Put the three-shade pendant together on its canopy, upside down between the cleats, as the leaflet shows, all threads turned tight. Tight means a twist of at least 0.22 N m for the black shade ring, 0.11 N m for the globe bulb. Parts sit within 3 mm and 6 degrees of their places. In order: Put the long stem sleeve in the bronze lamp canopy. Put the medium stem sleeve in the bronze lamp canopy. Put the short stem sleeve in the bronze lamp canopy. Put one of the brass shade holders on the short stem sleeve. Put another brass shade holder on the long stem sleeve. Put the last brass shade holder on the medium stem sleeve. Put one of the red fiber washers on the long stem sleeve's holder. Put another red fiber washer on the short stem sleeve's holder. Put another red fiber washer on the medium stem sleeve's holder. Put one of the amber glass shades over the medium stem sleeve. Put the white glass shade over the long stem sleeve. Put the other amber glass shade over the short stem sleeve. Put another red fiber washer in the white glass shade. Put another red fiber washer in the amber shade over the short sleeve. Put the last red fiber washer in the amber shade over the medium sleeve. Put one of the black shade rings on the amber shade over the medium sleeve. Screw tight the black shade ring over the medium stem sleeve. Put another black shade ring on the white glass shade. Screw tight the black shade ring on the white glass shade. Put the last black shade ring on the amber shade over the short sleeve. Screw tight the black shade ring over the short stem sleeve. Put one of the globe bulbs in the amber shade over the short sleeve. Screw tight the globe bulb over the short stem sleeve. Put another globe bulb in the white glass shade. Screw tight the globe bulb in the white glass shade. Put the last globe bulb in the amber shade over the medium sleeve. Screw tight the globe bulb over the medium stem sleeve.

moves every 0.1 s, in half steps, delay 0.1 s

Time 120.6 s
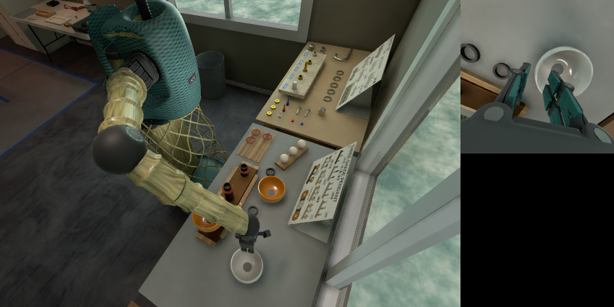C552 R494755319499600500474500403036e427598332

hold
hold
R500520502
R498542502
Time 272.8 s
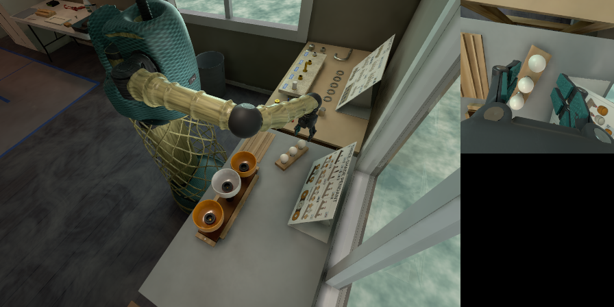C552 R578747462499600501578501437068e499638388

hold
R500498500500500498500
hold
R500506502
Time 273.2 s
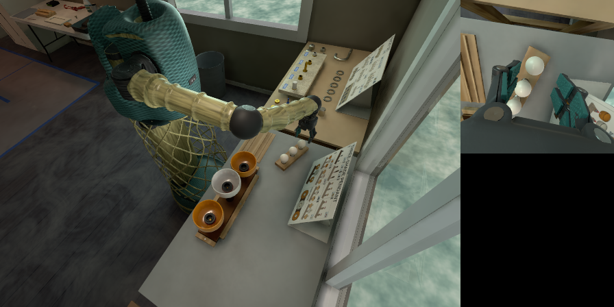C552 R579750462501600500577500437068e499640389

R497528506
R497552510
R497570512e504546519
R497572510e506552521
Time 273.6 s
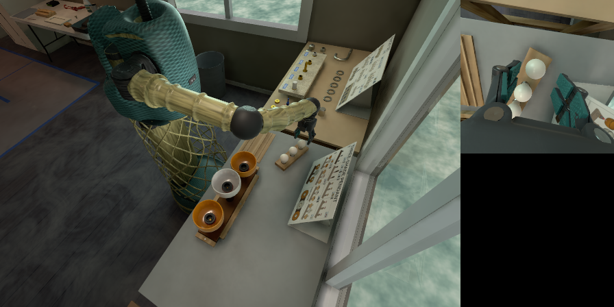C552 R579756463501600500578500437068e500643391

R498560504500500500500e504540517
R498540502e501528510
R500518500
R498506500500500500473
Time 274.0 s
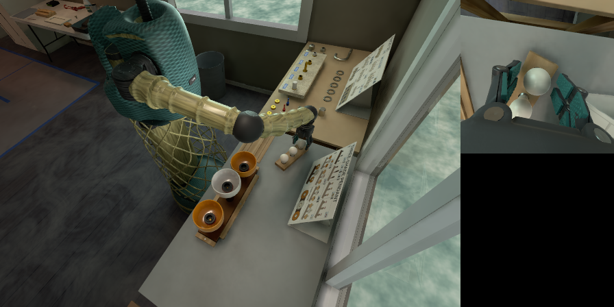C552 R579768464500600500578500437068e501652394

hold
R500498500
hold
hold
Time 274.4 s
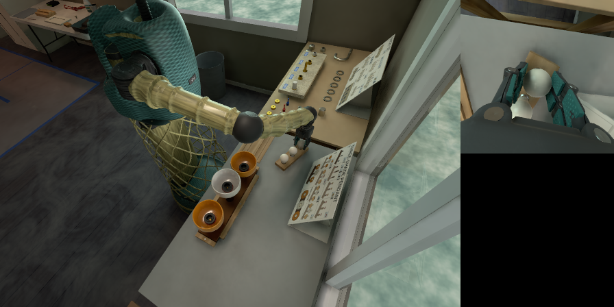C552 R578769464500600500578500437045e500652394

hold
R500500500500500500493
R500500500500500500504
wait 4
R500474500
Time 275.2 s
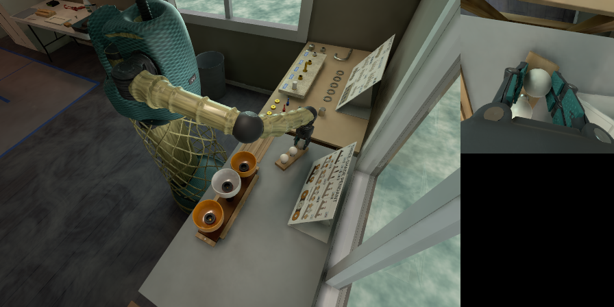C552 R578769464500600500578500437045e500652394

R500442500
R496408498e495444473
R486386495500502500500e489434465
R467380485500510502500
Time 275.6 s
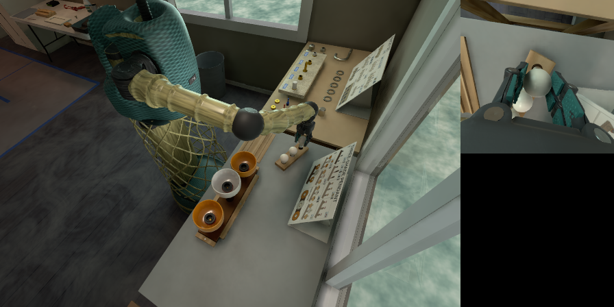C552 R578758464501600500578500437045e500644391

R448386475500522502500
R425406462500544502500e453430427
R410422455502566502500e442438420
R404446450502580502500e439446426
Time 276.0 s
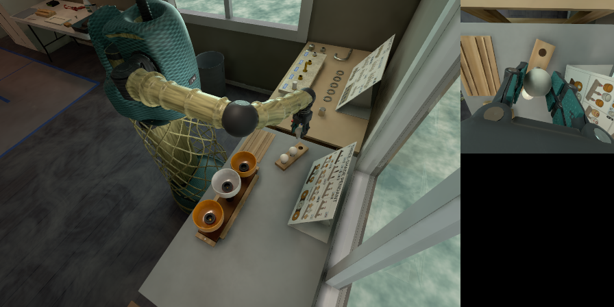C552 R568734459501600500565499424045e493627378

R406460452500588502500e440458432
R410470457500592502500e442468438
R414472457502594502500e440466442
R414478457502594502500e439472446
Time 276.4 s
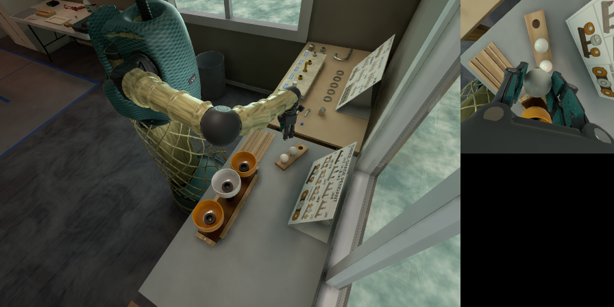C552 R548725449502600499508499400045e480617363

R416478457502596502500e437472447
R416482457502596502500e435476449
R412482457500600502500e429482447
R408484455500600502500e425488446
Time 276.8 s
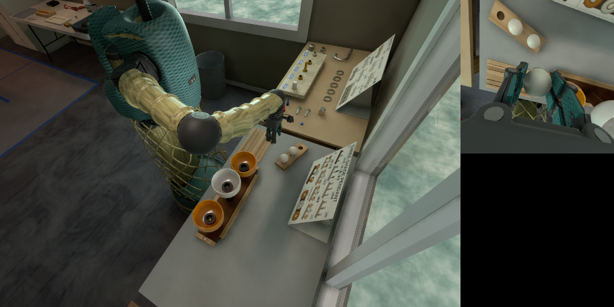C552 R530720440501600500441501419045e466611352

R404486450502600502500e413490443
R397492447502596502500e403496442
R389502445500592502500e394508439
R400524450500572502500e408520451
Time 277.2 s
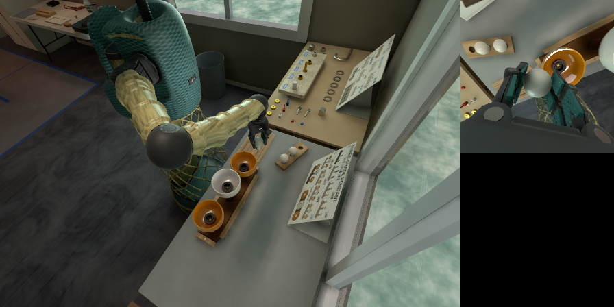C552 R509717429501600500402501479045e447609339

R424548460500544502500e435534465
R452574475500520502500e470548481
R481592492e505556494
R498586500
